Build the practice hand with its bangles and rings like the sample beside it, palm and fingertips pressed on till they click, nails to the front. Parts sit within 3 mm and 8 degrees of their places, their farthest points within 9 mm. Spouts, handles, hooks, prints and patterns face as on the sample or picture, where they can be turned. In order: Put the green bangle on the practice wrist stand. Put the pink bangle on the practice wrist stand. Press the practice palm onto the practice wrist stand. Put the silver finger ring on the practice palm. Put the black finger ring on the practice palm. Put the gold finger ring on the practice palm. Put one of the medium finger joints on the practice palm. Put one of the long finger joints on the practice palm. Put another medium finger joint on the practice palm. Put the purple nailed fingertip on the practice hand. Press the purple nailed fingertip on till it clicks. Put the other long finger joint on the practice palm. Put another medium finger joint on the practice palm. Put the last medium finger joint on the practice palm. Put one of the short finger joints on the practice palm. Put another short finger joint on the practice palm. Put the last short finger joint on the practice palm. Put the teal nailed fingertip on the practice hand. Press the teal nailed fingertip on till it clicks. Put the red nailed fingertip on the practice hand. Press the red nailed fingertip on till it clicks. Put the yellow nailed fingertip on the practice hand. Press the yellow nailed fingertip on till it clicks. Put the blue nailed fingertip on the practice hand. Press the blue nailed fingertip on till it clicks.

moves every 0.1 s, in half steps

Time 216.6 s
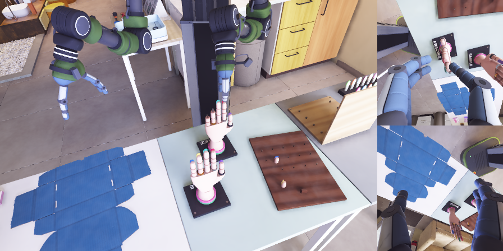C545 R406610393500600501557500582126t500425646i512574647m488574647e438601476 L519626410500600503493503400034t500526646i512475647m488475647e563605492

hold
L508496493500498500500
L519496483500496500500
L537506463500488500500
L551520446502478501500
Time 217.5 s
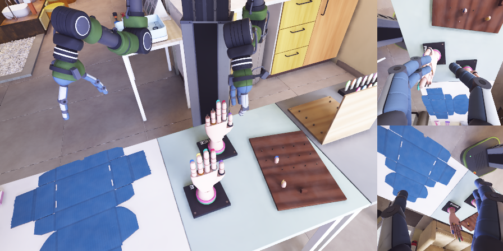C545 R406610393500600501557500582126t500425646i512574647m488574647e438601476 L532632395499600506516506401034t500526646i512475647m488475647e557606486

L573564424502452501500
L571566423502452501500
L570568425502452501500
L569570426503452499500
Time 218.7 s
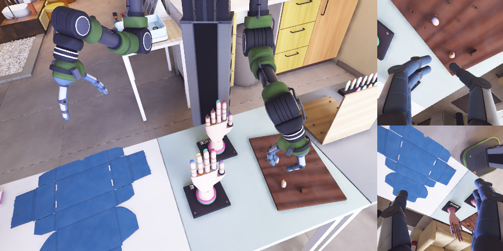C545 R406610393500600501557500582126t500425646i512574647m488574647e438601476 L564670360490599507581512443034t500526646i512475647m488475647e555603452

L532576468500474500500
L520560481500484500500
L510536494
hold
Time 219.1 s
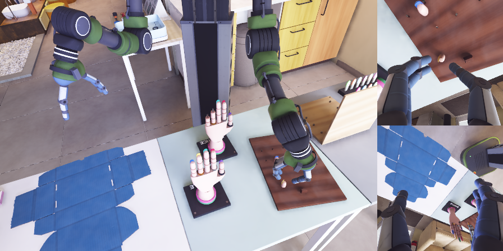C545 R406610392500600501557500582126t500425646i512574647m488574647e438601476 L568681355489599507588513454034t500526646i512475647m488475647e556599444

hold
L499500502498500499500
hold
hold
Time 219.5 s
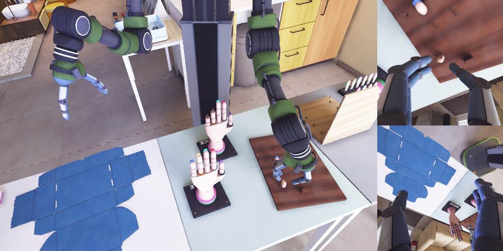C545 R406610393500600501557500582126t500425646i512574647m488574647e438601476 L568681355489599506588512454034t500526646i512475647m488475647e556599443

hold
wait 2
L500496504
hold
hold
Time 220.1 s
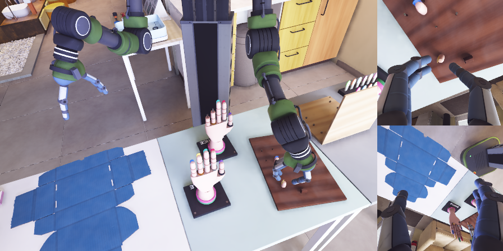C545 R406610393500600501557500582126t500425646i512574647m488574647e438601476 L568681355489599506588512454034t500526646i512475647m488475647e556600444

hold
L501510503500494500500t500496500i500504500m500505500
L501522503500488500500t500495500i500505500
L501536503500484500500t500495500i500505500m500505500
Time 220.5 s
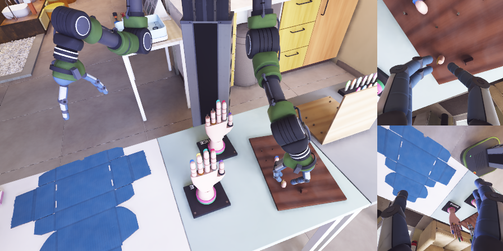C545 R406610393500600501557500582126t500425646i512574647m488574647e438601476 L568683356489599506589512457027t500523646i512478647m488479647e556599443

L499544502500484500500t500495500i500505500m500505500
L500542500500488500500t500495500i500505500m500505500
L502532501t500495500i500505500m500505500
L501518503t500495500i500505500m500505500
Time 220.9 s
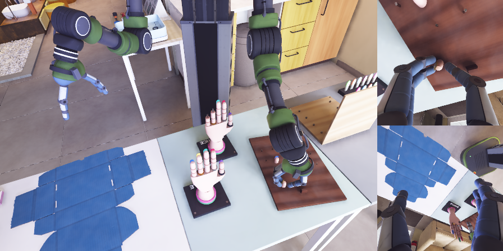C545 R406610392500600501557500582126t500425646i512574647m488574647e438601476 L568690355489599505592512463016t500517646i512484647m488484647e556597439

Lt500495500i500505500m500505500
Lt500495500i500505500m500506500
Lt500495500i500505500m500506500
Lt500499500i500505500m500501500
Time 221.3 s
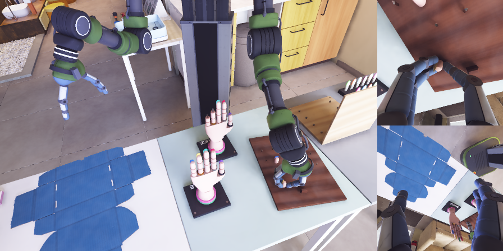C545 R406610393500600501557500582126t500425646i512574647m488574647e438601476 L568691355489599505592512463008t500513646i512488647m488489647e556597438

L499498502t500496498i500502499m500503498
L501486503t500491496i500506497m500507497
L496468503t500486493i500509495m500511495
L484448505t500486493i500510495m500511495
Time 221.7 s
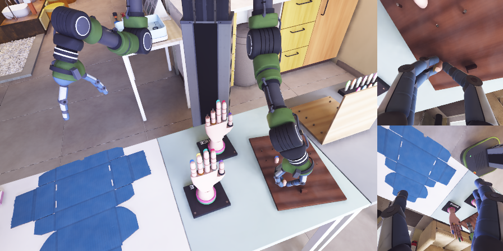C545 R406610392500600501557500582126t500425646i512574647m488574647e438601476 L568688355489599505592512463004t500511645i512489646m488490647e556598439

L463432509500504500500t500487494i500510496m500511495
L438420516500510500500
L417414522500516500500t500488495
L402412527500520500500
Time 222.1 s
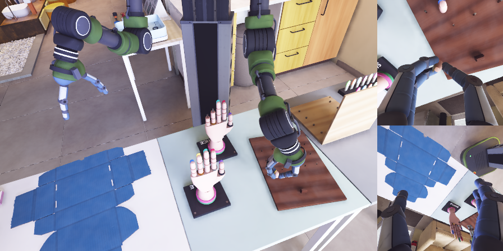C545 R406610393500600501557500582126t500425646i512574647m488574647e438601476 L560677357489599505590512459004t500511644i512489646m488490646e553600446

L395410531500524500500
L396412538500524500500
L398412543501524503500
L400414551501524503500
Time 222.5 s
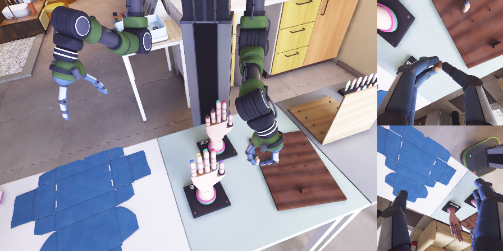C545 R406610393500600501557500582126t500425646i512574647m488574647e438601476 L543663362490599506584511448004t500511645i512489646m488490646e550603453

L403416558502524501500
L407416567502524501500
L410418573502524501500
L415418581502524501500
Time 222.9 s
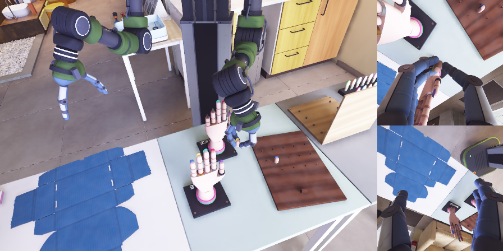C545 R406610393500600501557500582126t500425646i512574647m488574647e438601476 L526648374491599508575512435004t500511645i512489646m488490646e548604460

L421422587502524501500
L426424594500524500500
L431430599502524501500
L439438601502522501500
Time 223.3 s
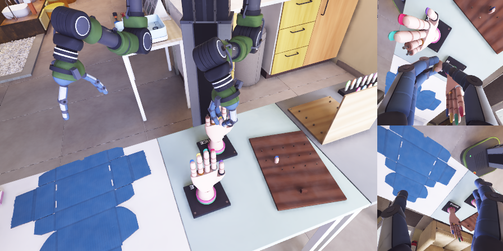C545 R406610393500600501557500582126t500425646i512574647m488574647e438601476 L515637386493599508567511427004t500511645i512489646m488490646e548605467

L446448596502518501500
L460468579
L472486558502506501500
L485496535
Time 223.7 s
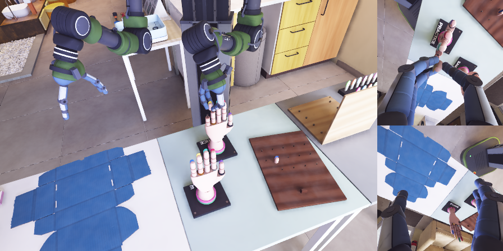C545 R406610393500600501557500582126t500425646i512574647m488574647e438601476 L507631401493599509561512422004t500511645i512489646m488490646e549606472

L493500517
hold
hold
hold
L507500504500502500500
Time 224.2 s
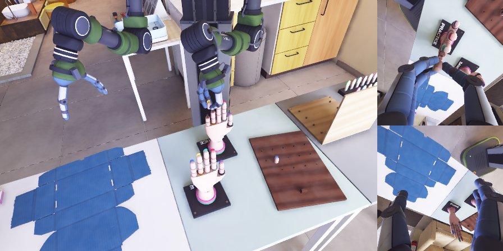C545 R406610393500600501557500582126t500425646i512574647m488574647e438601476 L506631402493599510561512422004t500511645i512489646m488490646e549606473

L510502506
L516504509
L516504509499502502500
L514506508
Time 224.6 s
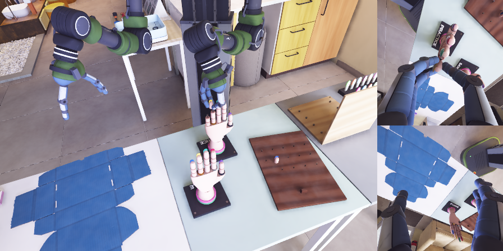C545 R406610393500600501557500582126t500425646i512574647m488574647e438601476 L508632403493599510560513421004t500511645i512489646m488490646e551606474

L510508506500502500500
L505512503
L503514504
L501512503
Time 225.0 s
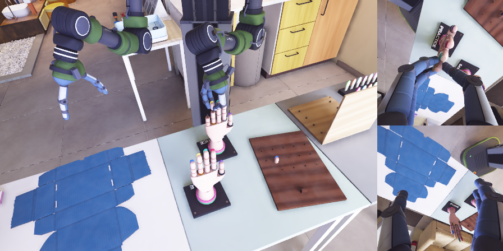C545 R406610393500600501557500582126t500425646i512574647m488574647e438601476 L509634403493599510559513421004t500511645i512489646m488490646e552606475

L501506503
hold
hold
L501506503
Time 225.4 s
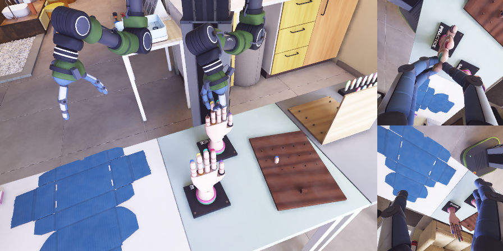C545 R406610393500600501557500582126t500425646i512574647m488574647e438601476 L509634403493599510559512421004t500511645i512489646m488490646e552606476

L501512503
L501516503
L500518504
hold
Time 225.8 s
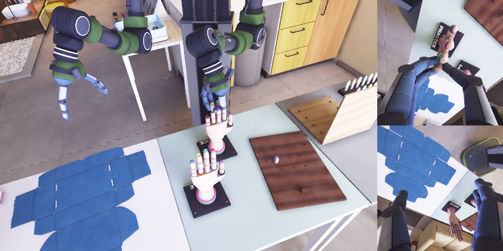C545 R406610393500600501557500582126t500425646i512574647m488574647e438601476 L509636403493599510559512421004t500511645i512490646m488490646e552606476

hold
L498504503
L497498505
hold
hold
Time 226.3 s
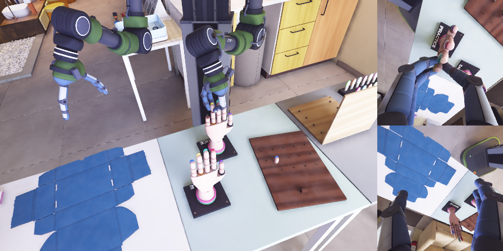C545 R406610393500600501557500582126t500425646i512574647m488574647e438601476 L509635403493599510560512421004t500511645i512490646m488490646e552606476

hold
hold
L500498504t500491497i500508497m500508497
L498496503t500497499i500503499m500503499
Lt500501500i500499500m500499500
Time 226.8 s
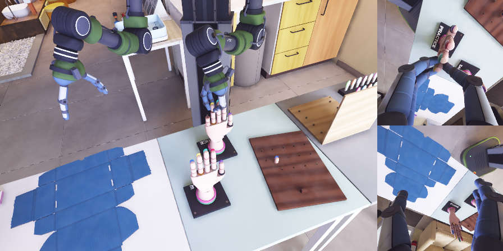C545 R406610393500600501557500582126t500425646i512574647m488574647e438601476 L509635403493599510559512421005t500512645i512490646m488490646e552606476

L498496503t500502500i500497500m500498500
L500488504t500502499i500496500m500496500
L500476504
L501464503
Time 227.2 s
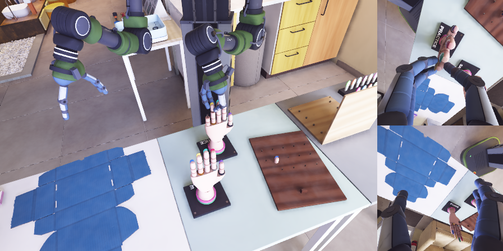C545 R406610393500600501557500582126t500425646i512574647m488574647e438601476 L509634403493599510559512421012t500515645i512487646m488487646e552606476

L500456504498500499500
L493460512493500496500
L487470518490500494500t500501500i500499500m500499500
L485486523489500491500t500502501m500498500
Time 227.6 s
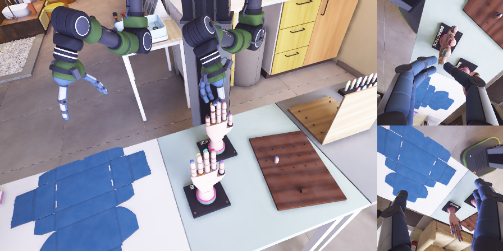C545 R406610393500600501557500582126t500425646i512574647m488574647e438601476 L508628405494600507560509420013t500515645i512486646m488486646e551606475

L487496523491500492500i500498500
L491506516
L497512510497500498500
L500516504
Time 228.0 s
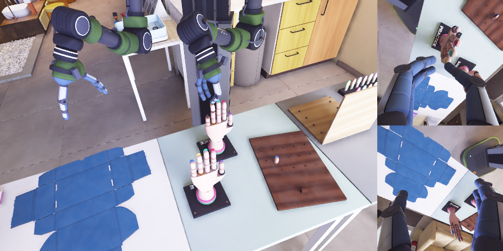C545 R406610393500600501557500582126t500425646i512574647m488574647e438601476 L506628407498600503560504420016t500517645i512484646m488484646e552606476

L502516501
L502514501
L502516501
L502520501
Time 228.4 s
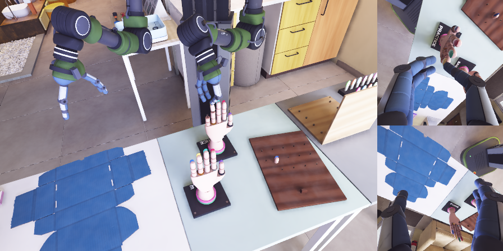C545 R406610393500600501557500582126t500425646i512574647m488574647e438601476 L506629407498600502560503420014t500515644i512484646m488484646e552606477

L502524501t500503501
L501526503t500504502
L501530503t500506503
L503532504t500507504
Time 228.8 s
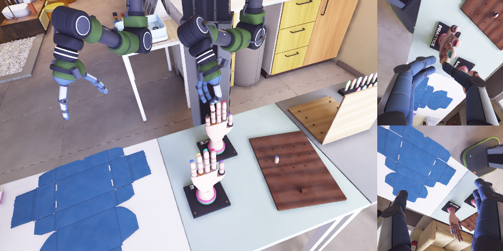C545 R406610393500600501557500582126t500425646i512574647m488574647e438601476 L506630406498600501560502420012t500513642i512484646m488484646e552606477

L503536504t500508505
L503538504t500509505
L501536503t500509505
hold
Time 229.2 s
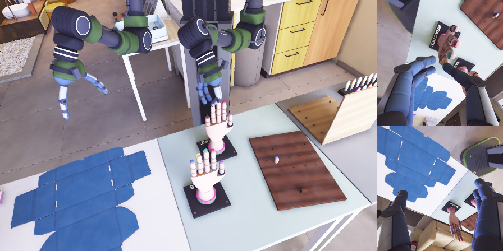C545 R406610393500600501557500582126t500425646i512574647m488574647e438601476 L507631406498600501560501420012t500513643i512484646m488484646e553606477

Lt500511506
Lt500512506
Lt500513506
Lt500514507
Lt500515507
L500526504t500526506i500491500m500491500
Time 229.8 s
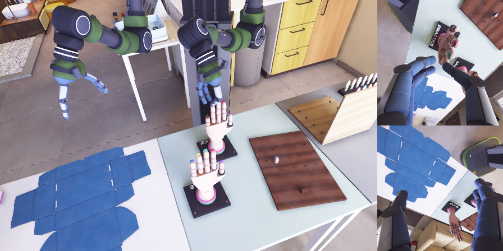C545 R406610393500600500557500582126t500425646i512574647m488574647e438601476 L507631406499600500560501420013t500513644i512484646m488484646e553606477

L500510504t500529505
L503488502t500530505
L509462496t500530504
L527444488503496502500t500505500
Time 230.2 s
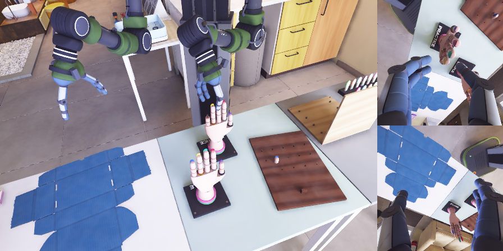C545 R405610392500600501557499582126t500425646i512574647m488574647e438601476 L507628406498600503560503420051t500543649i512475646m488475646e552607477

L554448482501492503500t500488497
L584476474501486503500t500484497
L605508465502478501500
L619536457503474502500t500495499
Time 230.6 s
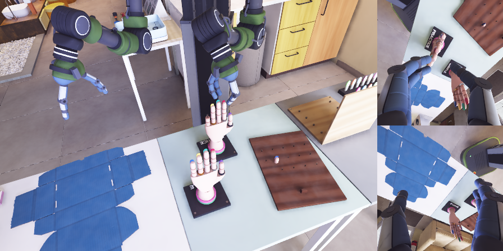C545 R406610393500600501557500582126t500425646i512574647m488574647e438601476 L520625401497600504566505425036t500528646i512475646m488475646e553606476

L622556454503470502500
L621568453503470504500
L617578456501470503500
L613586458501470503500
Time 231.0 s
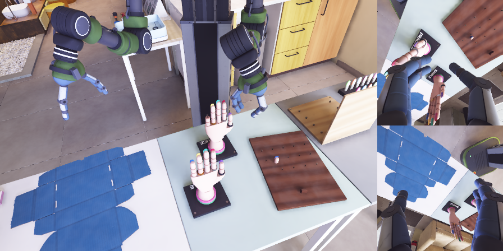C545 R406610392500600501557500582126t500425646i512574647m488574647e438601476 L539636393494600505578508438035t500527646i512475646m488475646e555606479

L609592461502470501500
L604598462502470501500
L599604464501470503500
L590610466499470502500
